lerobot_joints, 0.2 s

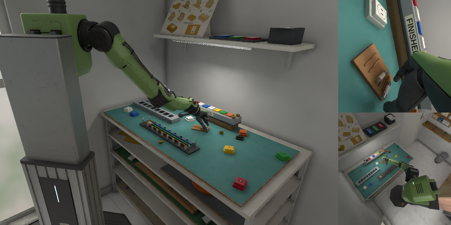R joints 11 37 51 -29 3, 461 -610 866, -11 -56 -82, 98 -18 0, 31, tips 15 15 125, 15 78 126, 6 44 74, -10 40 66. Torso joints 876. Base. Camera -777 -559 1483, 91 14 -40, 16 -99 1
{"j1.pos": 10.6, "j2.pos": 36.9, "j3.pos": 50.8, "j4.pos": -28.7, "j5.pos": 2.8, "grip.pos": 32, "thumb_x.pos": 14.7, "thumb_y.pos": 15.2, "thumb_z.pos": 124.5, "index_x.pos": 15.0, "index_y.pos": 78.2, "index_z.pos": 125.6, "middle_x.pos": 6.2, "middle_y.pos": 43.7, "middle_z.pos": 74.5, "ring_x.pos": -9.9, "ring_y.pos": 40.1, "ring_z.pos": 66.1, "t1.pos": 876.2, "forward.pos": 0.0, "left.pos": 0.0, "turn_left.pos": 0.0}

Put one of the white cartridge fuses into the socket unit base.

{"j1.pos": 12.1, "j2.pos": 36.1, "j3.pos": 47.0, "j4.pos": -26.0, "j5.pos": 2.0, "grip.pos": 32, "thumb_x.pos": 14.8, "thumb_y.pos": 15.2, "thumb_z.pos": 124.5, "index_x.pos": 15.0, "index_y.pos": 78.7, "index_z.pos": 125.7, "middle_x.pos": 6.5, "middle_y.pos": 43.7, "middle_z.pos": 74.7, "ring_x.pos": -9.9, "ring_y.pos": 40.1, "ring_z.pos": 66.7, "t1.pos": 876.2, "forward.pos": 0.1, "left.pos": 0.0, "turn_left.pos": 0.0}
